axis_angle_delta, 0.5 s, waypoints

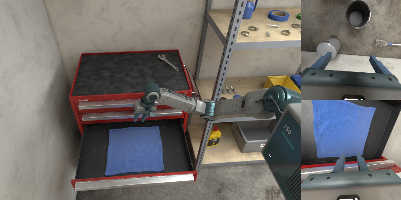R 615 -482 888, 33 -4 -94, 92 23 31, 33. L 724 239 871, 0 0 -100, 0 100 0, 110. Camera 615 338 1779, -6 -74 -68, -100 8 0

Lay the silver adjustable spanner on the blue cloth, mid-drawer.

right position: 7.0 -13.3 15.9; rotation: -0.02 -0.80 -0.61 21.0; gripper: 3.6
left position: 0.0 0.0 0.0; rotation: -0.50 -0.86 0.07 0.1
